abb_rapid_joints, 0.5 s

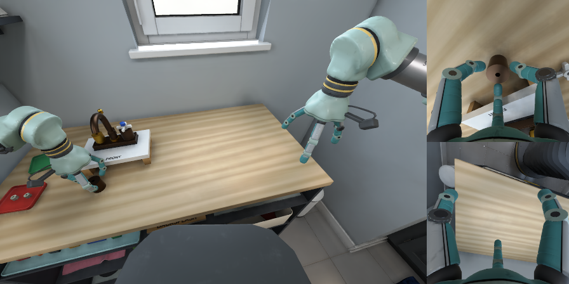R joints 105 54 -83 110 -124 132 100, 439 -281 202, 0 0 -100, 0 100 0, 142, tips 0 -82 147, 71 41 147, -71 41 147. L joints 101 75 -105 112 -118 100 102, 408 413 48, 0 -4 -100, -10 99 -4, 50, tips 0 33 146, 29 -17 146, -29 -16 147. Torso joints 312. Base. Camera 108 0 512, 72 -1 -69, -1 -100 0
T_ROB_R: MoveAbsJ [104.8,53.9,-82.7,109.7,-123.5,132.4,99.8], vmax, fine, tool0;
T_ROB_R: g_MoveTo 142.1;
T_ROB_R: Set_thumb [0.0,-81.8,146.7];
T_ROB_R: Set_index [70.7,40.8,146.7];
T_ROB_R: Set_middle [-70.7,40.8,146.7];
T_ROB_L: MoveAbsJ [101.0,74.8,-105.5,111.9,-118.4,99.6,101.7], vmax, fine, tool0;
T_ROB_L: g_MoveTo 50.3;
T_ROB_L: Set_thumb [0.0,32.6,146.3];
T_ROB_L: Set_index [29.0,-16.7,146.4];
T_ROB_L: Set_middle [-29.0,-16.4,146.5];
Set_torso [312.1];
Set_base [0.0,0.0,0.0];

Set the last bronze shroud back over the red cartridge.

T_ROB_L: MoveAbsJ [100.0,74.7,-105.7,112.0,-118.8,98.3,101.2], vmax, fine, tool0;
T_ROB_L: g_MoveTo 26.2;
T_ROB_L: Set_thumb [0.0,23.9,145.4];
T_ROB_L: Set_index [19.5,-10.9,144.5];
T_ROB_L: Set_middle [-19.3,-10.4,144.5];
